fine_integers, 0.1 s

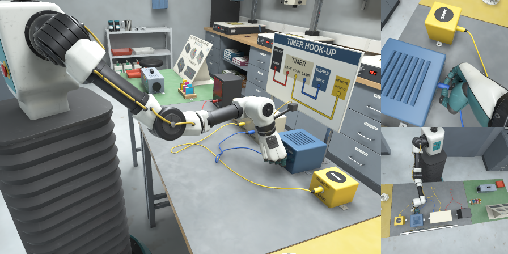R 567 -499 31, 56 21 -80, -39 -79 -48, 1, tips 16 35 105, 18 58 108, 7 46 63, -10 43 56, -22 42 51. Base. Camera -205 -870 567, 60 65 -46, 74 -67 1
56733,-49855,3067,-25623,7459,-7048,133,1592,3524,10492,1841,5751,10758,668,4564,6264,-1049,4337,5597,-2210,4180,5107,0,0,0

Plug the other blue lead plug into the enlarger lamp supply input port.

57446,-49875,3451,-25609,7381,-7177,0,1992,5429,9396,2290,3791,9362,670,4562,6272,-1060,4346,5586,-2162,4226,5048,20,9,3
